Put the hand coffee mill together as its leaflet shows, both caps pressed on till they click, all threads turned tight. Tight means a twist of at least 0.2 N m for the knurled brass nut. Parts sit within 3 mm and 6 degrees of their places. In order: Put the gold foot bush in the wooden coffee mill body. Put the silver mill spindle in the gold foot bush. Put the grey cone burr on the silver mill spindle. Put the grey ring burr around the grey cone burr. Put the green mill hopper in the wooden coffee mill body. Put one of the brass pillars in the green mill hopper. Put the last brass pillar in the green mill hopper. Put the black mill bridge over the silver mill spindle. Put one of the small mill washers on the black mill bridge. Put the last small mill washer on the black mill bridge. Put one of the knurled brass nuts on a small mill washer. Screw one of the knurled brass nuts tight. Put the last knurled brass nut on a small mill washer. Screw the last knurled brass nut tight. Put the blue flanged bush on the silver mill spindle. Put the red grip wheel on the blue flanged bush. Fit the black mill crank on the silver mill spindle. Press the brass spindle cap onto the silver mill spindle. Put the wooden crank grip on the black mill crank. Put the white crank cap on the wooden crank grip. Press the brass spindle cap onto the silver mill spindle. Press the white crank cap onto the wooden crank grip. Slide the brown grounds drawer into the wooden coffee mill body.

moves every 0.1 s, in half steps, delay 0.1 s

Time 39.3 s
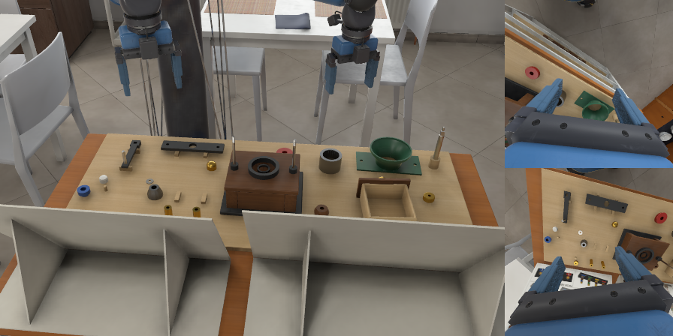C539 R447635480500600500596500529094e418599551 L557660525500600500596500530094e520608596

hold
B501502499
B504506495
B509512490
B513518486
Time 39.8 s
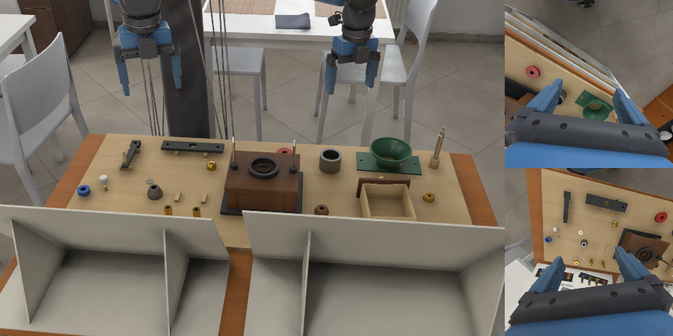C539 R447635480500600500596500528094e419599551 L558660524500600500596500529094e521608595

R507502497 B517523482
B521528478
B525532475
B527535472
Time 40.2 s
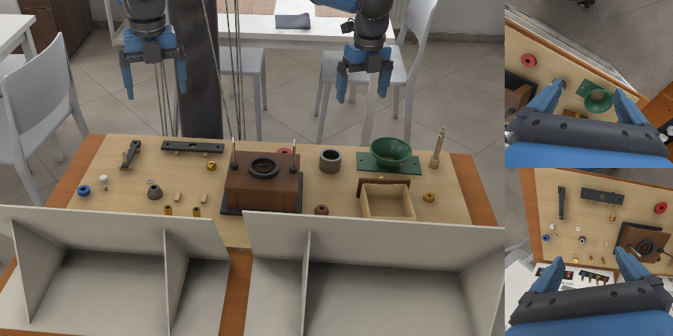C539 R451635475500600500597500523094e426599548 L564660512500600500597500523094e530608587

B530538469
B531541467
B533542466
B533543466
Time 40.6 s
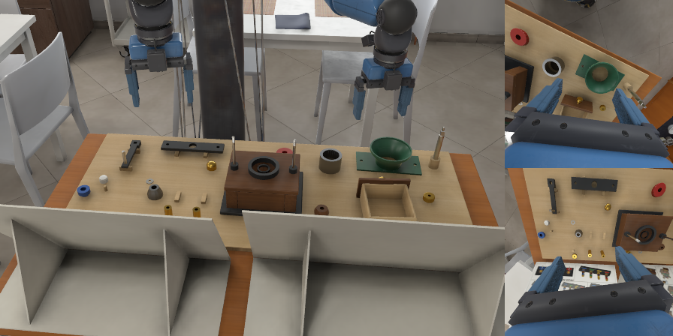C539 R455635467500600500599500513094e437599542 L571660493500600500599500513094e545608571

B533543466
B532542466
B531540468
B528537470
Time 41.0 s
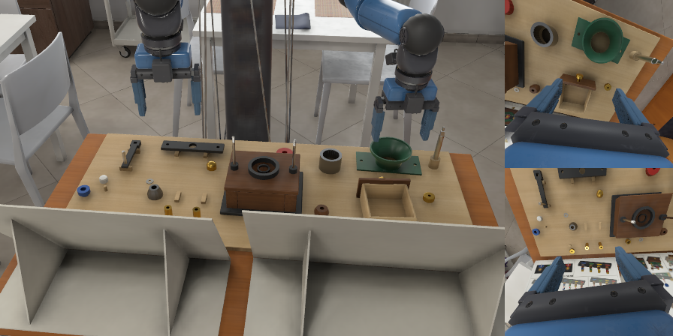C539 R459635457500600500600500503094e449599535 L577661471500600500600500503094e559608551

B526533472
B523530476
B519526480
B515521483
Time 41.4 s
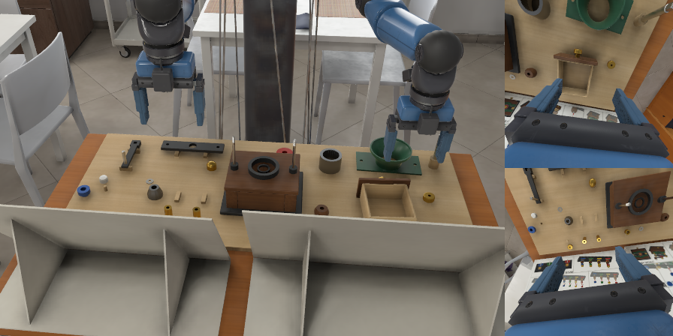C539 R461635450500600500600500495094e457599527 L580661454500600500600500495094e569608535

B511515488
B507510493
hold
hold
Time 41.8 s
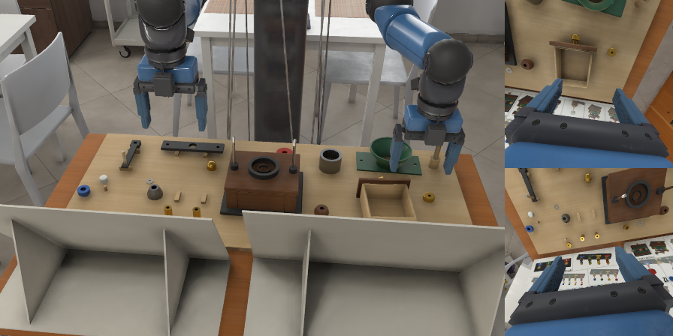C539 R462635447500600500600500491094e462599524 L581661447500600500600500491094e573608526

hold
hold
hold
hold
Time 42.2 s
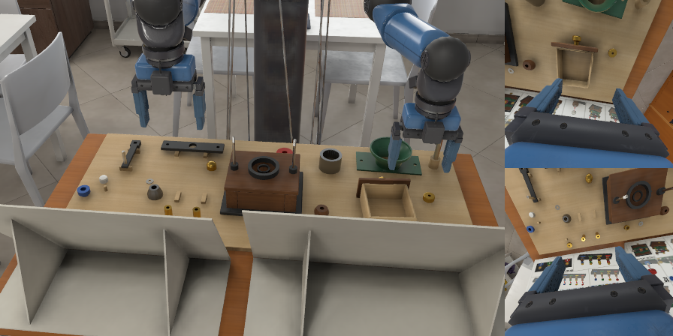C539 R462635448500600500600500491094e462599524 L580660448500600500600500491094e573608527

R524514496500504500500
R547528492500506500500
R569542490500510500500
R587552487500516500460
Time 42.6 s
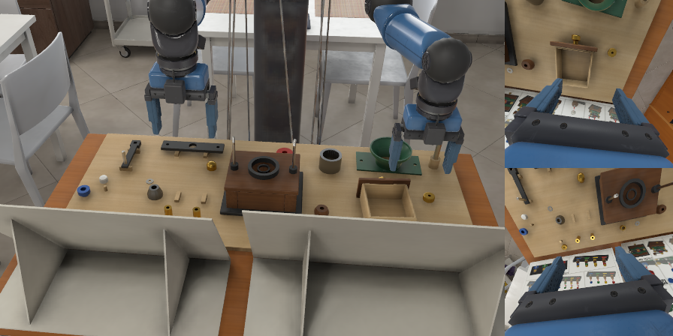C539 R469639446500600500599500488094e464599524 L581661447500600500600500492094e573608527

R597558485500520500460
R600560482498520500460
R596558481498518500460
R588554480500518498465
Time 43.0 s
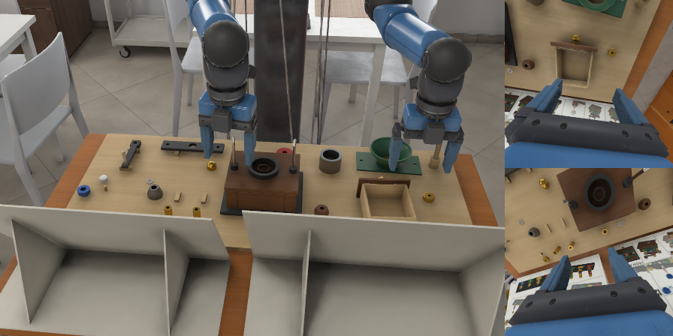C539 R490652443499600500597501474063e473596521 L581660447500600500600500492094e573608527

R562546485500514498500
R533534492498508498500
R514518498
hold
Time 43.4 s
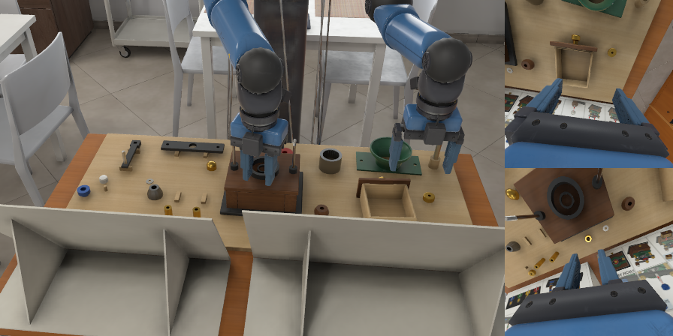C539 R502662440500600500594500466035e480589516 L581661447500600500600500492094e573608527

R500500500500500500500
hold
R500498500
hold
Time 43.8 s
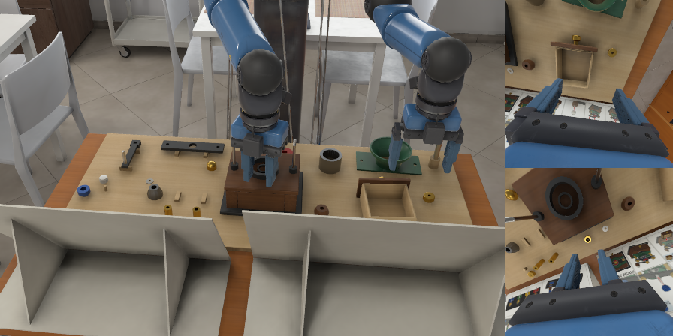C539 R502662440500600500594500466035e480588515 L581660447500600500600500492094e573608527

hold
hold
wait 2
R498500500
hold
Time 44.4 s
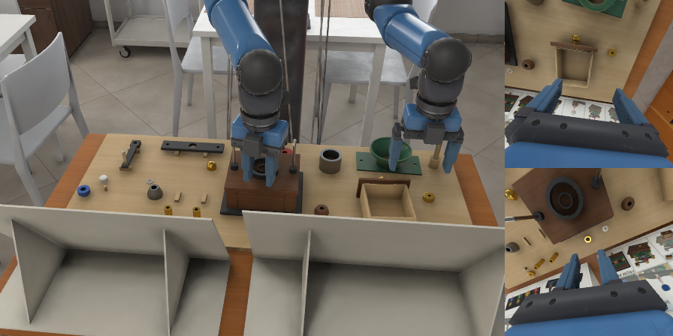C539 R502662440500600500594500466035e480589515 L581660447500600500600500492094e573608527

hold
hold
R500502500 L500502500
R500514500e500516500 L500514500e500514500
R500528500e500534502 L500530500e500532500
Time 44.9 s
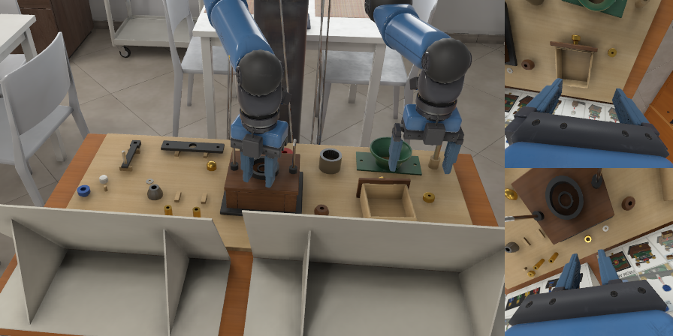C539 R502662440500600500594500466035e480588515 L581661447500600500600500492094e573608527

R500542500e500544502 L500542502e500542502
R500552500e500540498 L500550500e500542502
R500550500e500538498 L500550500e500542500
R500542500e500540500 L500544500e500540500
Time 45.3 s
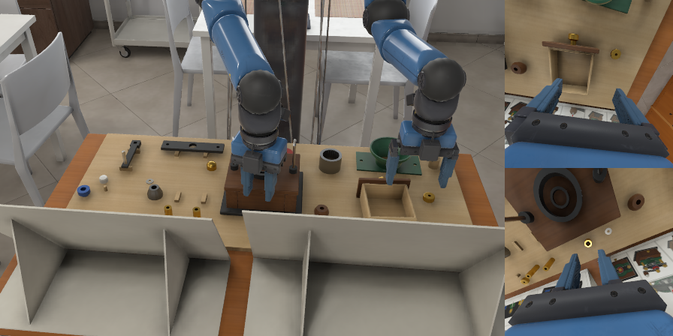C539 R502674440500600500594500466035e480598515 L581673447500600500600500492094e573618527

R500538500e500540500 L500538502e500540500
R500538500e500540500 L500538502e500540500
R500538500e500542500 L500540500e500540500
R500538500e500542502 L500538500e500540500
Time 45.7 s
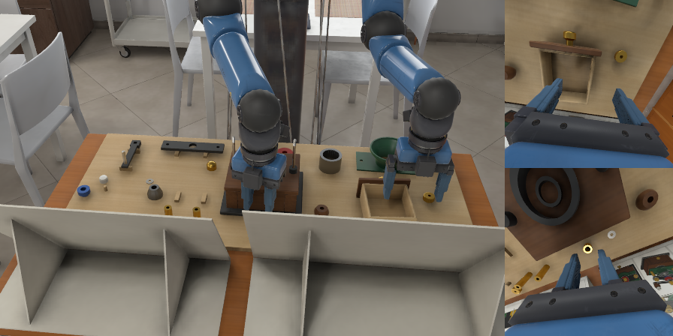C539 R502682440500600500594500466035e480605515 L581681447500600500600500492094e573625527

R500534500e498544502 L500532500e500540500
R500522500e499540504 L498522500e500536500
hold
R500500502
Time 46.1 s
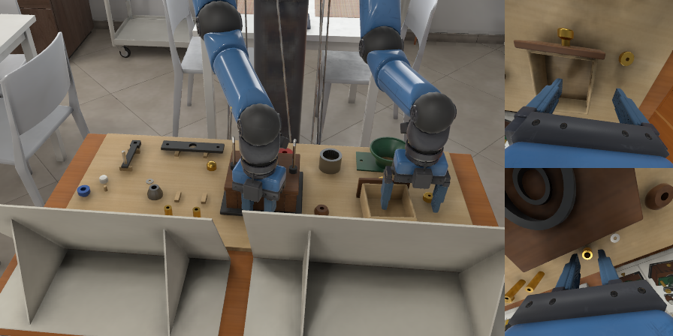C539 R502688440500600500594500466035e480615515 L581687447500600500600500492094e573634527

hold
hold
hold
R498512500
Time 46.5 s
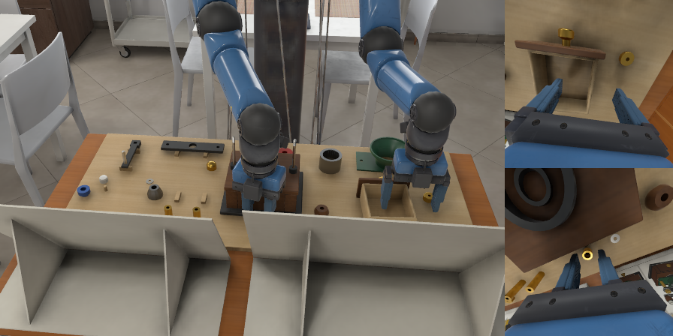C539 R502688440500600500594500466035e480615515 L581687447500600500600500492094e573634527

R496522503
R496522503
R498518500
R500510500
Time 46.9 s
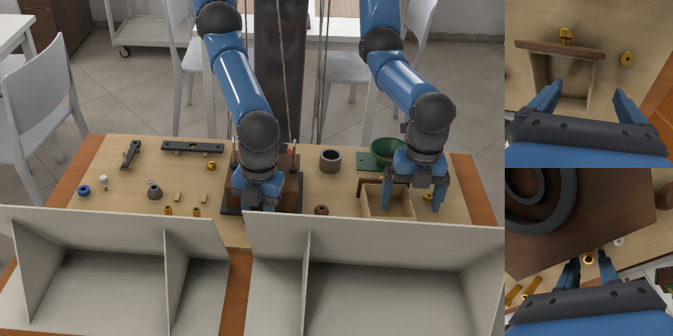C539 R501692440500600500594500466035e480614515 L581687447500600500600500492094e573634527

hold
hold
R500500500500502500465
hold
hold
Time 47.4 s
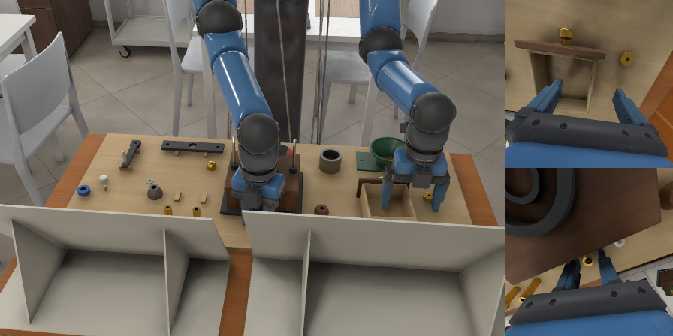C539 R501693440500600500594500465035e480614514 L581687447500600500600500492094e573634527

hold
hold
hold
hold
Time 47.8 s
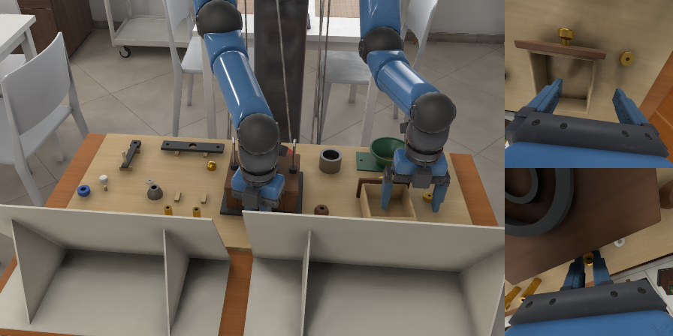C539 R501693440500600500594500465018e480613514 L581687447500600500600500492094e573634527

hold
R500492502
R500480502
R500474500
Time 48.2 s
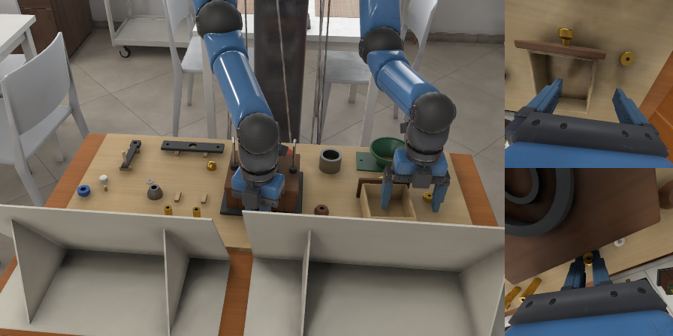C539 R501693440500600500594500465018e480614515 L581687447500600500600500492094e573634527

R500476500
R498484502
R498492502
hold
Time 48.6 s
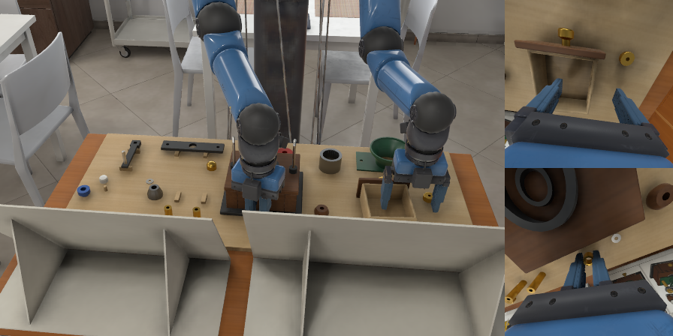C539 R501688440500600500594500465018e480616516 L581687447500600500600500492094e573634527

hold
hold
R500496500 L500496502
R500484500e498486502 L500484502e500484500
R500470500e498468502 L500470500e500468500
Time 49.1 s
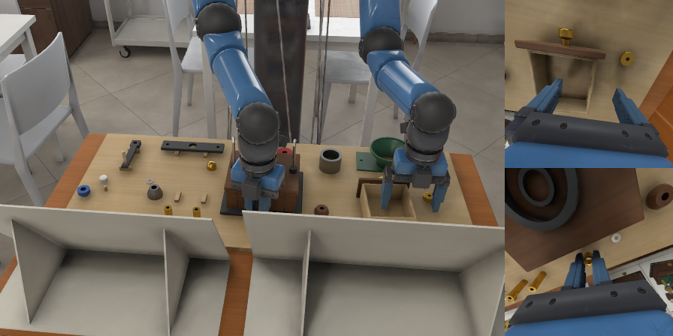C539 R501687440500600500594500465018e480616516 L581686447500600500600500492094e573634527

R500456500e498462502 L500456500e500458498
R500450502e499464504 L500450502e500460500
R500454502e498464502 L500454502e500460500
R500458500e500462502 L500458500e500460500
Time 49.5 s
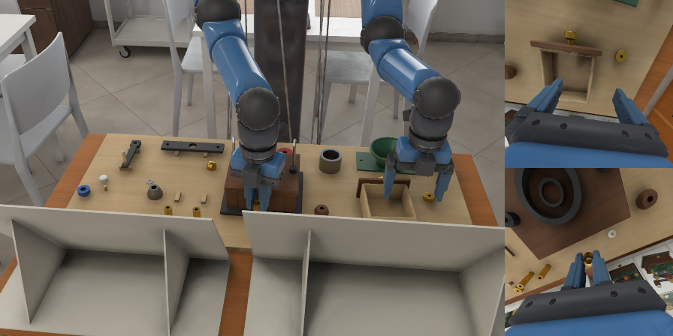C539 R501678440500600500594500465018e480608516 L581677447500600500600500492094e573626527

R500460500e500462500 L500462500e500460500
R500462500e500462500 L500462500e500460500
R500464500e500462500 L500464502e500462500
R500462500e500462500 L500462500e500462500
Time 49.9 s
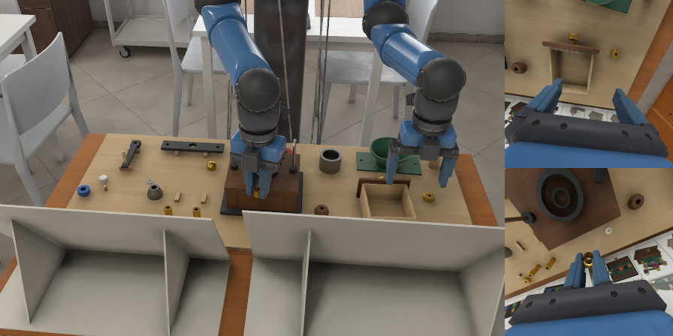C539 R501670440500600500594500465018e480600516 L581669447500600500600500492094e573618527

R500462500e498462502 L500462500e500462500
R500470500e500462500 L500470500e500462500
R500484500e500468500 L500484502e500470502
hold
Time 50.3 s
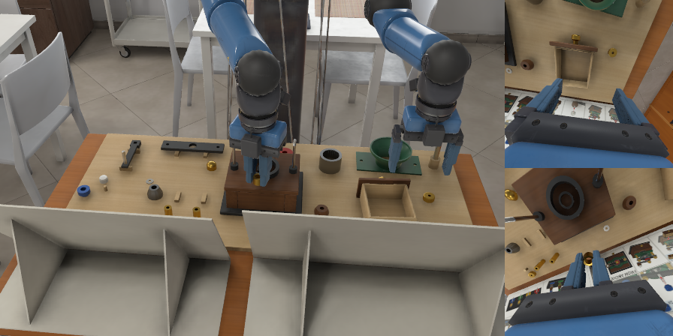C539 R501662440500600500594500465018e480591516 L581661447500600500600500492094e573609526

L500500500
hold
hold
R504498524 L514496524
